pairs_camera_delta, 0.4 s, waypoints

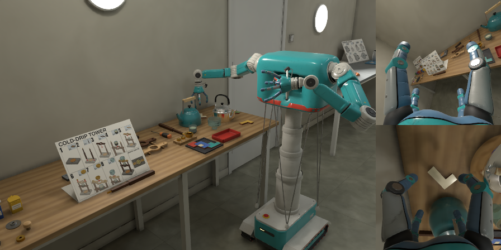R 88 -180 2531, 7 93 36, 4 36 -93, 101, tips 0 -57 123, 56 0 123, 0 57 123, -57 0 124. L 382 -193 1626, -92 4 38, 34 -34 87, 126, tips 0 73 123, 73 0 123, 0 -73 123, -73 0 123. Base. Camera 864, -4 -93 -36

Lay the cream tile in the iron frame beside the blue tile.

R: position x=+2 y=+35 z=+14 rotation rx=+0.2 ry=+1.2 rz=+0.4 grip=+1 thumb thumb_x=+0 thumb_y=+1 thumb_z=+0 index index_x=+0 index_y=+0 index_z=+0 middle middle_x=+0 middle_y=-1 middle_z=+0 ring ring_x=+0 ring_y=+0 ring_z=+0 | L: position x=+0 y=+1 z=-1 | base forward=+0 left=+0 turn_left=-0.1
